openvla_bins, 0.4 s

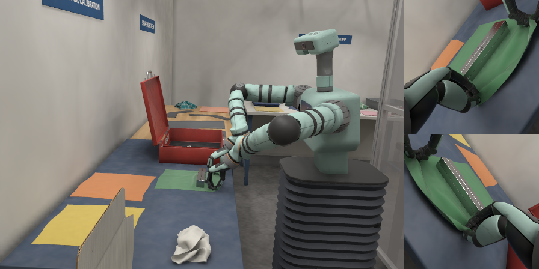R 60 163 1583, -7 97 22, -98 -3 -19, 0, tips 13 35 103, 17 47 104, 3 47 104. L 51 203 1407, -7 97 24, 97 12 -22, 0, tips 14 -35 102, 18 -47 104, 3 -47 104. Base. Camera 528, 4 -97 -23

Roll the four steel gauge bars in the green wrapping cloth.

127 121 126 129 130 122 0 128 128 128 128 128 128 128 128 128 127 121 126 126 129 123 2 128 127 128 127 129 128 129 129 128 128 128 128
